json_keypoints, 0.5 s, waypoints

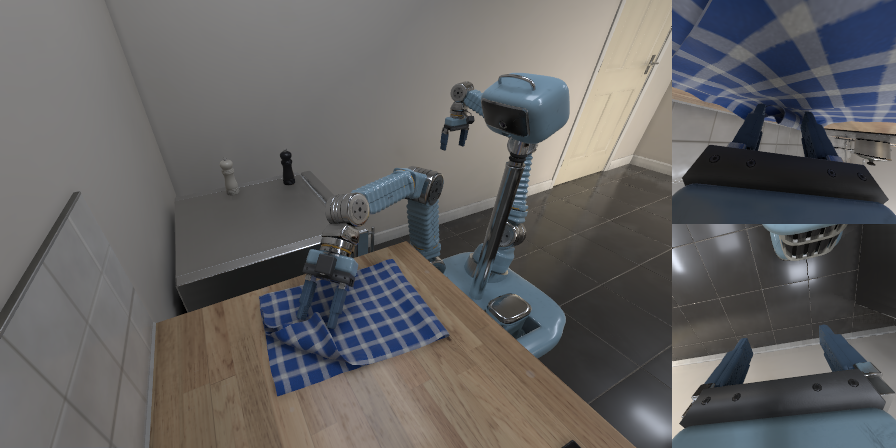R 425 -202 931, 0 0 -100, 0 100 0, 94. L -202 694 938, -55 56 -62, -72 -70 0, 51. Camera -575 806 1405, 77 -33 -55, -41 -91 -4
{"right": {"points": [424.8, -201.7, 1051.4, 424.5, -258.7, 931.4, 424.6, -144.7, 931.4]}, "left": {"points": [-136.3, 626.6, 1012.2, -227.4, 669.5, 937.9, -176.1, 719.2, 938.0]}}

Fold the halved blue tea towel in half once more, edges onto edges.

{"right": {"points": [424.5, -202.1, 1051.4, 424.4, -259.0, 931.3, 424.5, -145.0, 931.4]}, "left": {"points": [-136.6, 626.7, 1010.9, -223.4, 673.6, 936.5, -180.8, 715.0, 936.6]}}
